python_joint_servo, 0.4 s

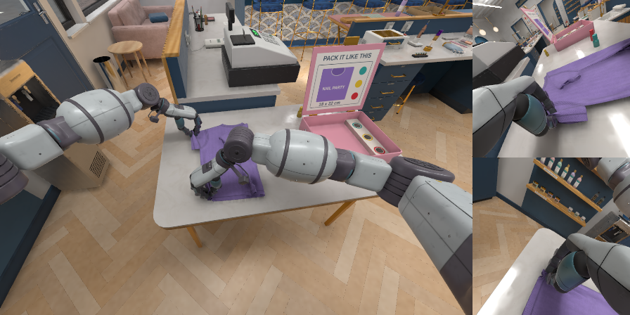R joints 78 35 -75 114 73 -60 -22, 534 65 27, 0 -1 -100, -3 100 -1, 0, tips 22 51 151, 30 69 153, 6 70 153. L joints 93 39 -80 72 107 -50 -48, 847 143 48, 1 -9 -100, -39 92 -9, 0, tips 23 -50 151, 30 -70 154, 6 -70 154. Torso joints 467. Base. Head -5 50. Camera 200 -7 622, 64 -6 -77, -9 -100 0
right.servo_j([1.364, 0.619, -1.314, 1.982, 1.270, -1.045, -0.376])
right.gripper.move(0.000)
right.move_thumb(0.022, 0.051, 0.151)
right.move_index(0.030, 0.069, 0.153)
right.move_middle(0.006, 0.070, 0.153)
left.servo_j([1.626, 0.677, -1.397, 1.254, 1.861, -0.873, -0.830])
left.gripper.move(0.000)
left.move_thumb(0.023, -0.050, 0.151)
left.move_index(0.030, -0.070, 0.154)
left.move_middle(0.006, -0.070, 0.154)
torso.move(0.467)
base.move(0.000, 0.000, 0.000)
head.move(-0.087, 0.874)

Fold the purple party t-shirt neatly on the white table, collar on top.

right.servo_j([1.353, 0.639, -1.294, 1.989, 1.304, -1.017, -0.406])
right.move_thumb(0.023, 0.055, 0.150)
right.move_index(0.030, 0.064, 0.151)
right.move_middle(0.006, 0.068, 0.153)
left.servo_j([1.667, 0.660, -1.412, 1.270, 1.825, -0.915, -0.791])
left.move_thumb(0.023, -0.056, 0.149)
left.move_index(0.030, -0.064, 0.152)
left.move_middle(0.006, -0.068, 0.153)
head.move(-0.086, 0.874)
